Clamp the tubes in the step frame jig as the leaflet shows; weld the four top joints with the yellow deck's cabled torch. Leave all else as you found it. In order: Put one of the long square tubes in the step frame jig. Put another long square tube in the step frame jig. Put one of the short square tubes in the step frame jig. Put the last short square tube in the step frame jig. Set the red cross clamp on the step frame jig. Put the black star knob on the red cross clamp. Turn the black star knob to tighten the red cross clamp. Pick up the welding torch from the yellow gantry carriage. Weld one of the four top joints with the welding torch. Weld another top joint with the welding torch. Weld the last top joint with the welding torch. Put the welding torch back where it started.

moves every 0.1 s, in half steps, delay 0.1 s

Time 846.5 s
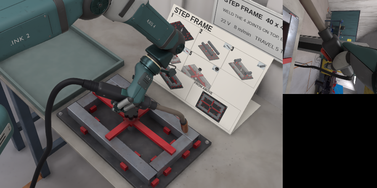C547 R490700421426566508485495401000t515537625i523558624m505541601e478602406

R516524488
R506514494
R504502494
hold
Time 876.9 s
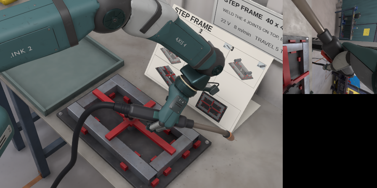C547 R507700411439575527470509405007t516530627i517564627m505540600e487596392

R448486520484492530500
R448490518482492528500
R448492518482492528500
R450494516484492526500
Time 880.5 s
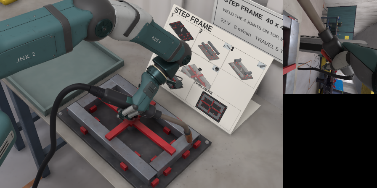C547 R490705421425566505483487402005t518528627i520556624m505540600e479612406

hold
hold
hold
hold
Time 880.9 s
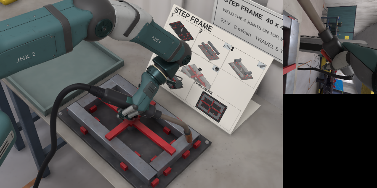C547 R490705421425566505483487402005t518528627i520556624m505540600e479612406

hold
hold
hold
hold
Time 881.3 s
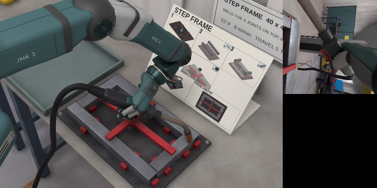C547 R490705421425566505483487402005t518528627i520556624m505540600e479612406

hold
hold
hold
R508488496
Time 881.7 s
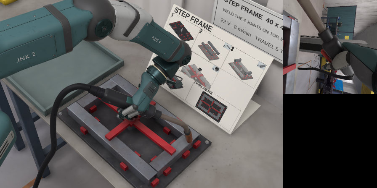C547 R490705421425566505483487402005t518528627i520556624m505540600e479612406

R510486498
hold
hold
hold
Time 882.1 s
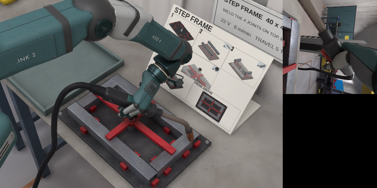C547 R491705422426567505483488402005t518528627i520556624m505540600e479612406

hold
hold
hold
R504494492500502510500
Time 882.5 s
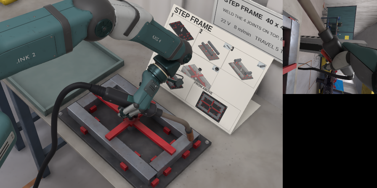C547 R491705422426567505483488402005t518528627i520556624m505540600e479612406

R502494492
R502494492
hold
hold
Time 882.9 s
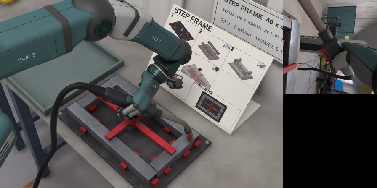C547 R490705421425566505483487402005t518528627i520556624m505540600e479613406

Ri500498500
Ri500486494
hold
Ri500492496
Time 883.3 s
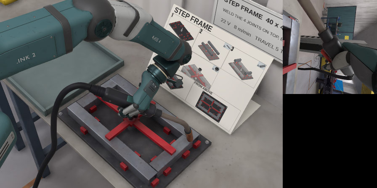C547 R490705421425566505483487402000t518528628i521544619m505540600e479613406

Ri500502500
Ri500504502
hold
hold
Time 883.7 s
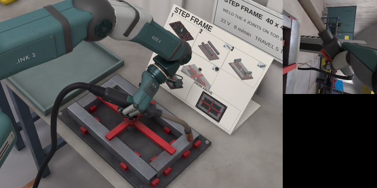C547 R490705421425566505483487402001t518528628i521548621m505540600e479613406

hold
hold
Ri499493495
hold
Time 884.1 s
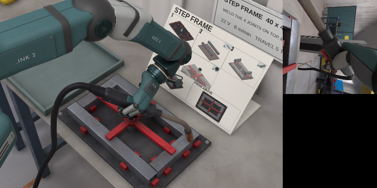C547 R490705421425566505483487402000t518528628i520547620m505540600e479613406

Ri500495497
Ri501500500
Ri500502501
hold
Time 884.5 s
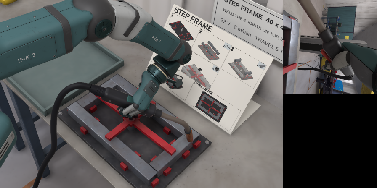C547 R490705421425566505483487402000t518528628i520545618m505540600e479613406

hold
hold
hold
Ri500493494
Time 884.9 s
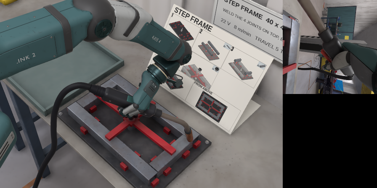C547 R490705421425566505483487402000t518528628i520545619m505540600e479613406

hold
Ri500495496
Ri501499500
Ri500500501
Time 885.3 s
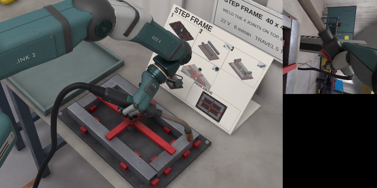C547 R490705421425566505483487402000t518528628i520540614m505540600e479613406

Ri500501501
hold
hold
hold
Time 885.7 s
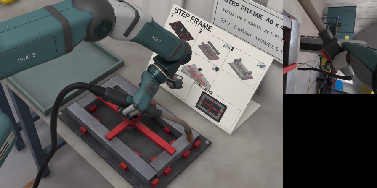C547 R490705421425566505483487402000t518528628i520542615m505540600e479613406

Ri499494494
hold
Ri500496496
Ri500499499
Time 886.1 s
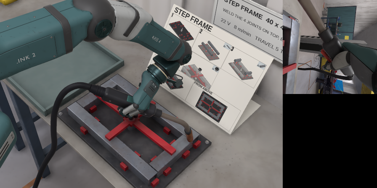C547 R490705421425566504483487402000t518528628i520538611m505540600e479613406

Ri500499500
Ri500499500
hold
hold
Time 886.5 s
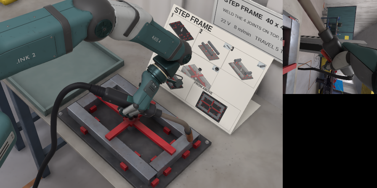C547 R490705421425566504483487402000t518528628i520539612m505540600e479613406

hold
hold
R506490494
hold
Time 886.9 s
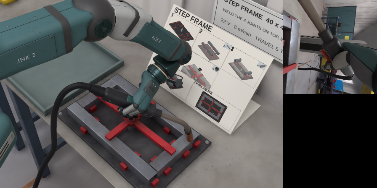C547 R490705422425566505483487402000t518528628i520539612m505540600e479613406

hold
hold
Ri499495494
hold
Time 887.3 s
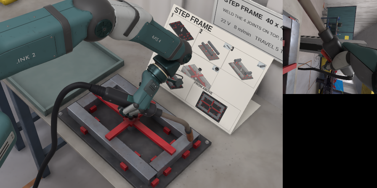C547 R490705422425566504483487402000t518528628i520538611m505540600e479613406

Ri499496496
hold
Ri500498498
hold
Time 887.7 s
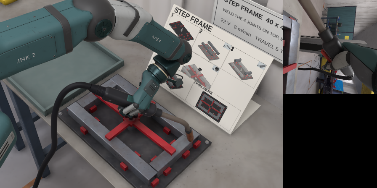C547 R491705422425566504483487402000t518528628i520538610m505540600e479613406

hold
hold
hold
Ri499495493
